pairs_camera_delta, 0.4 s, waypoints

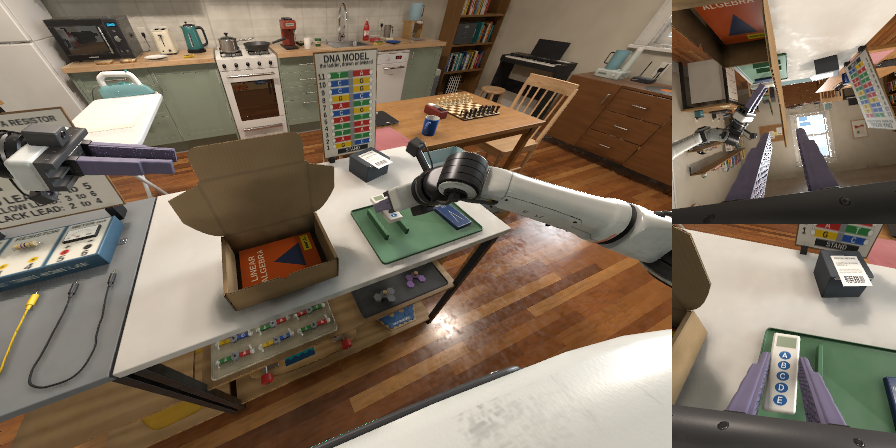R 135 -51 608, -26 10 96, 92 -29 27, 39. L -315 -118 417, 90 -7 43, -37 -67 65, 35. Base. Head -17 46. Camera 520, 0 -70 -72

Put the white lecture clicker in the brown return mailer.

R: position x=-143 y=+43 z=-54 rotation rx=-0.2 ry=-6.1 rz=-5.8 grip=-39 | L: position x=+0 y=+0 z=+0 | base forward=+0 left=+0 turn_left=+0.0 | head pan=+0.1 tilt=-0.2
